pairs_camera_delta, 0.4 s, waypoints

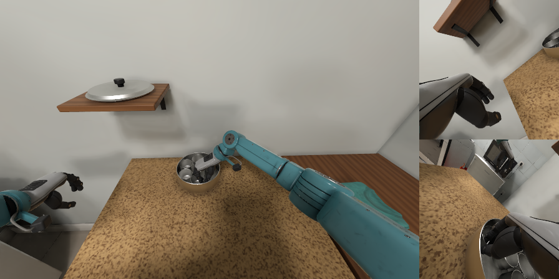R -24 171 621, -6 83 56, -100 -3 -6, 2, tips 15 38 125, 21 55 126, 4 54 126. L -406 168 440, -5 60 79, 17 79 -59, 31, tips 15 -24 124, 21 -70 126, 4 -70 125. Base. Head -3 35. Camera 1325, 0 -82 -58

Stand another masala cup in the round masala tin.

R: position x=+0 y=+0 z=+0 grip=+11 thumb thumb_x=+0 thumb_y=-7 thumb_z=+0 index index_x=+0 index_y=+8 index_z=+0 middle middle_x=+0 middle_y=+8 middle_z=+0 | L: grip=-1 index index_x=+0 index_y=+1 index_z=+0 middle middle_x=+0 middle_y=+1 middle_z=+0 | head pan=+0.1 tilt=-0.1
